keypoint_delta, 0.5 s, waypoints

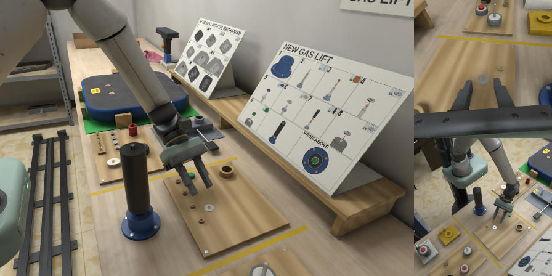R 3 441 515, 50 64 -58, -76 0 -65, 38. Camera 1257, 2 50 86, 100 -4 0

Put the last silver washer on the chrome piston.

R521532474
